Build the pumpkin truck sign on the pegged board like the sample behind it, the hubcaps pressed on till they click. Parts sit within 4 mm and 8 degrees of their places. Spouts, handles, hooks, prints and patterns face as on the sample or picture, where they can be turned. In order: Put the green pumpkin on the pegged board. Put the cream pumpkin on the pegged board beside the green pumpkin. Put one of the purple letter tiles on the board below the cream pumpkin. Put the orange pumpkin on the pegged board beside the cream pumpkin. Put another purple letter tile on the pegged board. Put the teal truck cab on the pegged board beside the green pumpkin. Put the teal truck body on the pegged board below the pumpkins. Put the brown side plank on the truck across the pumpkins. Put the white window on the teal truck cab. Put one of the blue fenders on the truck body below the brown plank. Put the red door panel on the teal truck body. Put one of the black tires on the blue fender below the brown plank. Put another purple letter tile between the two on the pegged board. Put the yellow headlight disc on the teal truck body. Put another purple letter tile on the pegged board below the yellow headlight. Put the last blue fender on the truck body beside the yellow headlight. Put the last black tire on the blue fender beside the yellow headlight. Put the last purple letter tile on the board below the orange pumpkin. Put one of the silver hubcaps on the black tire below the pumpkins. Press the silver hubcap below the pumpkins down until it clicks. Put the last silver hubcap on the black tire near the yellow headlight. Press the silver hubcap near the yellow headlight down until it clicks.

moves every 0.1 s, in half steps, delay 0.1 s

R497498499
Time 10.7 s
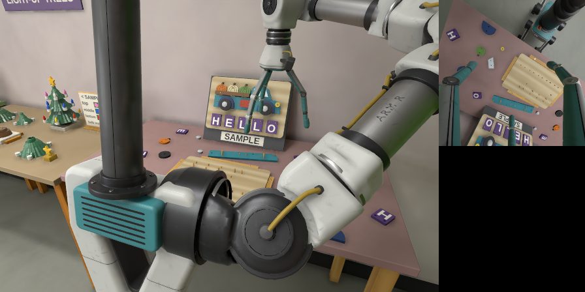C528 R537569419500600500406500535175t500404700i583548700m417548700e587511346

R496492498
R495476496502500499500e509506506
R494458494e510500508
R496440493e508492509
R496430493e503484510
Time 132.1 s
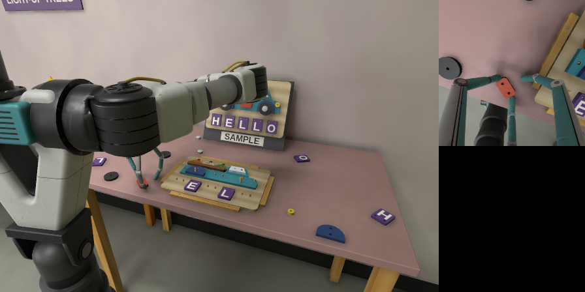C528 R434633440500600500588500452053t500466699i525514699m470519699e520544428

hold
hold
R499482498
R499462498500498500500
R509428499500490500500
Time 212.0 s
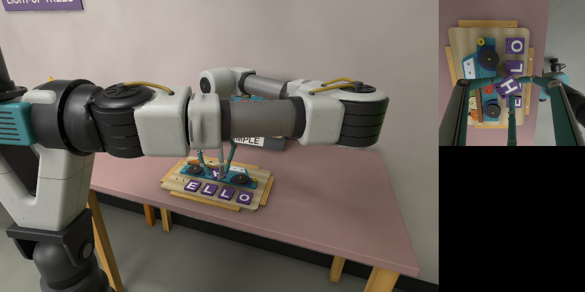C528 R496615422501600500420501440043t500470700i520511698m474516699e556540357

R377498525500554500500e473482640
R377502525500552500500e466484640
R382510525501552502500e454490636
R396530521501544502500
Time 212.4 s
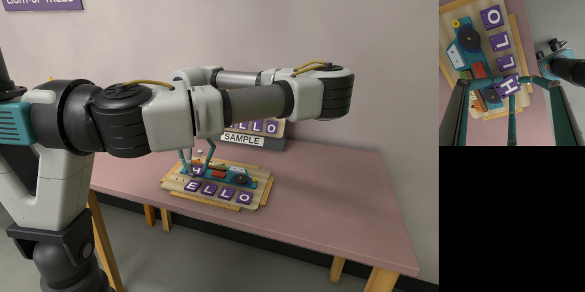C528 R477616427501600500406501466043t500470700i520511698m474516699e552536381

R414548517501536502500
R442556509
R468552505
R487538501
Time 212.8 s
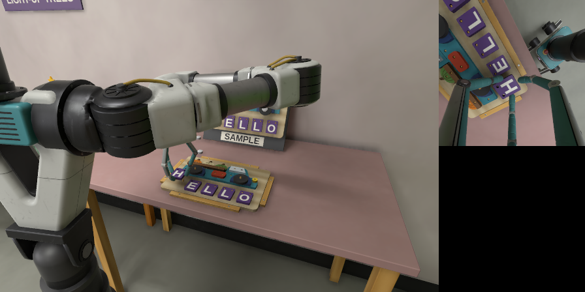C528 R463622430501600500401501486043t500470700i520511698m474516699e544537400

R495524499
hold
hold
hold
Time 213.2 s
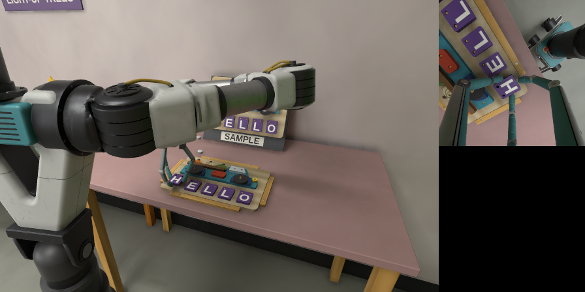C528 R461627430500600500401500488043t500470700i520511698m474516699e543540402

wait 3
R499498498
hold
R499500498
hold
hold
R499498498
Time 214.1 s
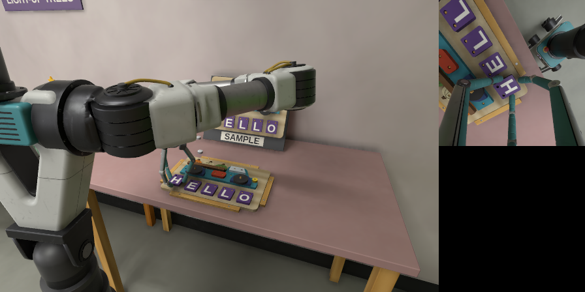C528 R461628430500600501401500488043t500470700i520511698m474516699e543540401

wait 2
R497498499
R498502501
R497506502497500499500
R498508501
R497508499
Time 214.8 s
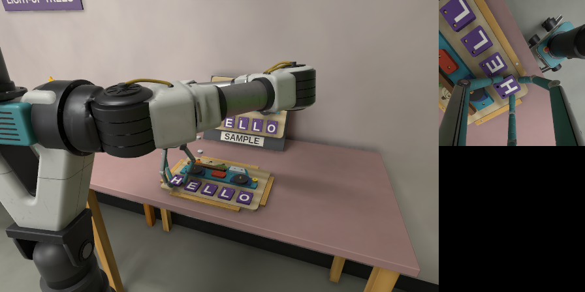C528 R461628431500600500401500488043t500470700i520511698m474516699e543540401

R498508497
R498506497
hold
hold
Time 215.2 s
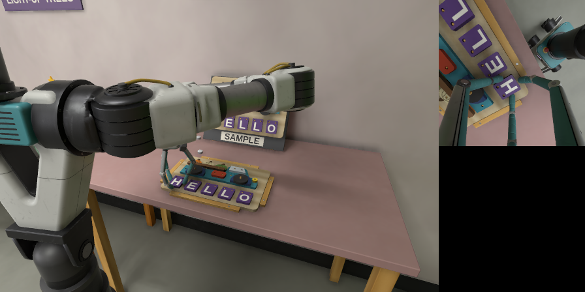C528 R461630430500600499401500488043t500470700i520511698m474516700e543541402

hold
R497498499t500504499m503495499
Rt500501500m501498500
R497496499t500499500m499500500
Rt500499500i501501500m499501500
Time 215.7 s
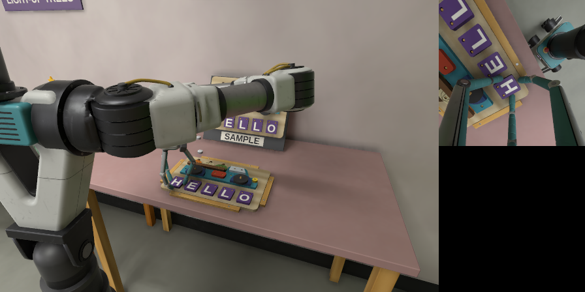C528 R461630430500600499401500488043t500469700i520511698m474516700e543541402

R497494499t500498500i502501500m498501500
R499490498t500498500i503502500m498501500
R499476498t500496500i506503500m496502500
R499460503502496499500t500498500i507504501m498501500
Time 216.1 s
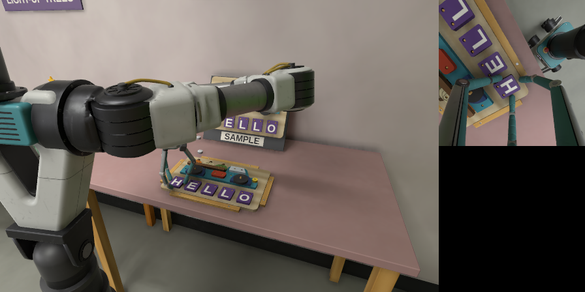C528 R461629431500600499401500488049t500467700i522513698m471518700e543541402

R501436518500474500500i506504501m499500500
R508422540500450500500m500499500e504462491
R518428571500428500500i502501500e499464498
R527448598500418500500e496474505
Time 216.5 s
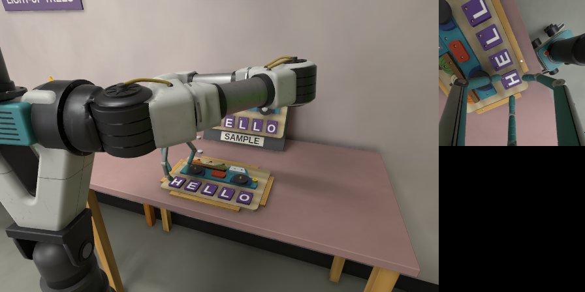C528 R463620434500600500404500472057t500465700i529517699m469518700e543537401

R532472618500412500500
R537486630500410500500
R535494631500408500500
R536496633501408502500
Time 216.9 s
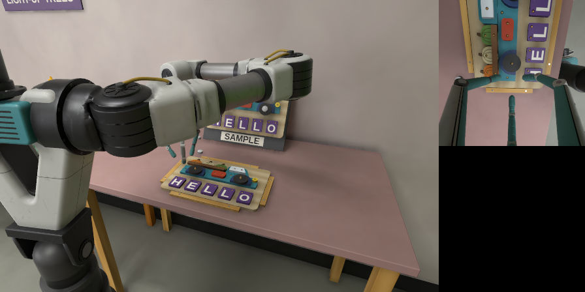C528 R468615453500600499428500431057t500465700i530517699m469518700e541534404

R538498631503408501500
R538500631503408501500e467500546
R537504630502408499500e461504552
R535514626502412499500e458510554
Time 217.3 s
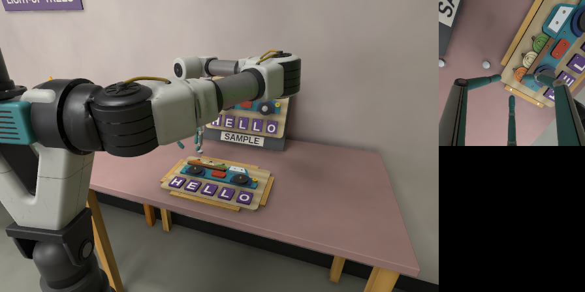C528 R474615474500600499470499405057t500465700i530517699m469518700e537535411

R527534603502430499500e463522546
R521552576503450501500
R513556544
R505548520
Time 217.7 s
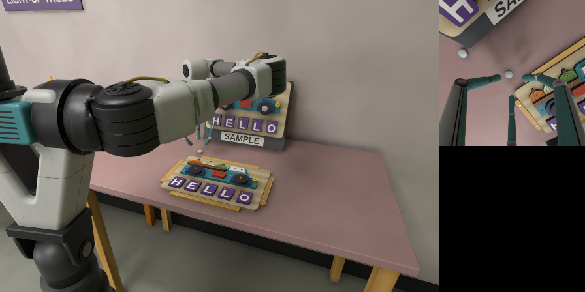C528 R478621491500600499507499400057t500465700i530517699m469518700e530537419

R501532506
R498518501502498499500
R499508498
hold
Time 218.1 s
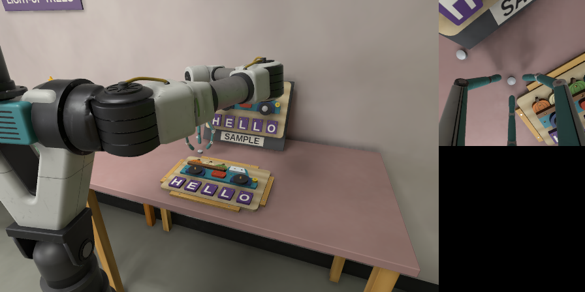C528 R479626493500600499510499401057t500465700i530517699m469518700e529541420

hold
hold
R497510499502500499500t500503500i498499500m503498500
R497520499t500509500i493496500m507496500
R497530499t500502500i499500500m501499500
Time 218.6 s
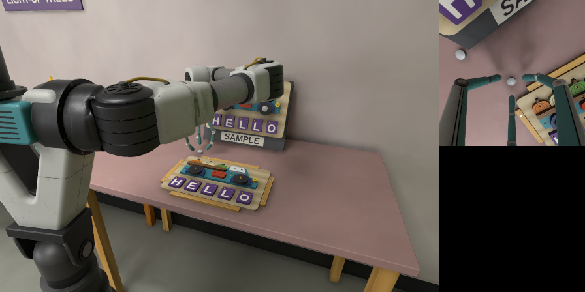C528 R479627493500600500511500401056t500466700i530517699m470517700e529541420

R497528499t500505499i494497499m506496499
R497522499t500503500i498499500m502499500
R497514499t500505500i497498500m504498500
Rt500503500i497498501m504498500
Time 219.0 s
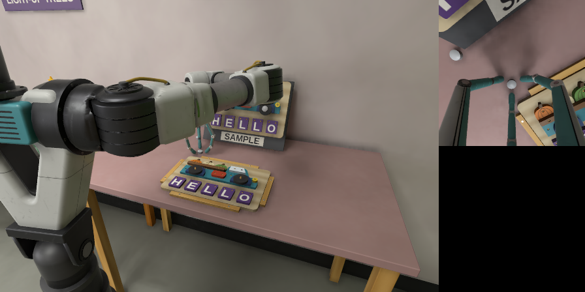C528 R479632493500600500511500401041t500473699i524514699m476513699e529543421

hold
Rt500504499i496498499m505497499
Rt500506499i495497499m505497499
Ri496497499
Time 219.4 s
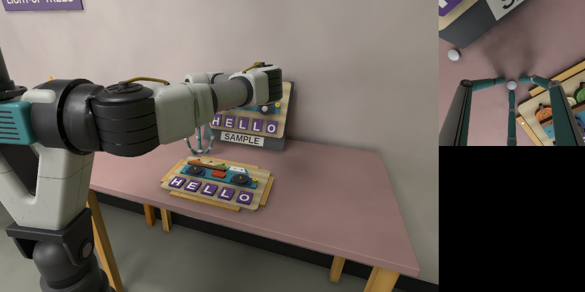C528 R479633493500600500511500401034t500477699i521512699m480511699e529544421

Rt500497501i501501501m498501501
Rt500500501i500500501m500500501
Rt500506501i495497501m505497501
Rt500506500
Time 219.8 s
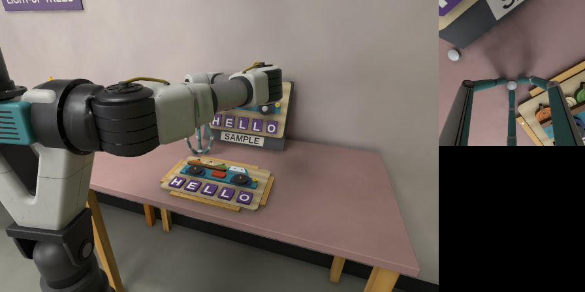C528 R479633493500600500511500401027t500480699i518510699m483510699e529544421

Rt500504498i494496498m506497498
Rt500505498i492495497m508496497
Rm507496497
Ri493497498
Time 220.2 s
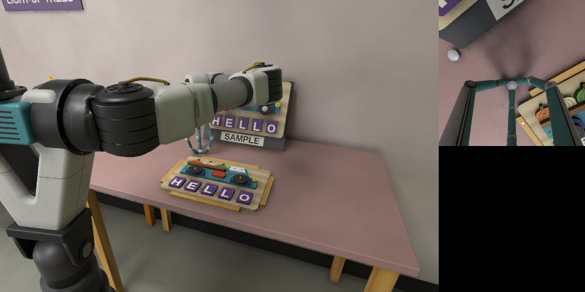C528 R479633493500600500511500401019t500485699i514508699m486508699e529544421

hold
hold
R499482498
R498460497501498502500
R498426485501500502500
